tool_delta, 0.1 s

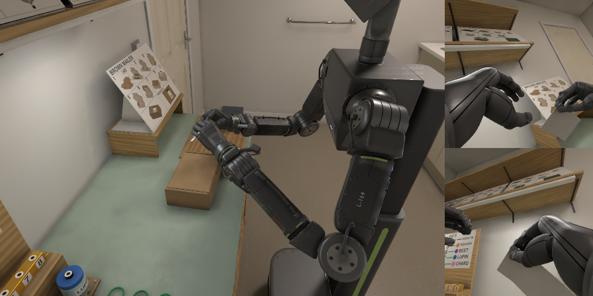R -63 492 858, -65 15 -74, -49 -83 26, 0, tips 13 34 104, 18 44 106, 3 42 104, -10 41 101, -23 40 92. L -52 452 748, -36 47 81, 49 83 -26, 28, tips 12 -19 104, 18 -60 105, 4 -59 105, -10 -60 102, -23 -62 92. Base. Camera 1599, 0 56 83, 100 1 0

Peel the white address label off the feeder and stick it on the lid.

R500500500500500500501t501509497i500494498m500497498r500500500 L500500500500500500501t500499500i500500500m500501499l500500500 B500500500
